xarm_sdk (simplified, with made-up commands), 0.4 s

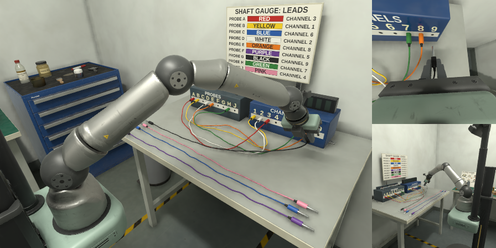R 725 -387 82, 53 -20 -82, 1 -97 24, 12. Base. Camera -68 -597 557, 60 64 -47, 70 -71 -7
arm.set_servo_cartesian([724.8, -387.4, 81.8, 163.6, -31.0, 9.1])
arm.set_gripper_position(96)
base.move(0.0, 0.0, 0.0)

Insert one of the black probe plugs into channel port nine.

arm.set_servo_cartesian([754.6, -391.4, 65.4, 163.3, -32.5, 9.4])
arm.set_gripper_position(4)
base.move(0.1, 0.0, 0.0)
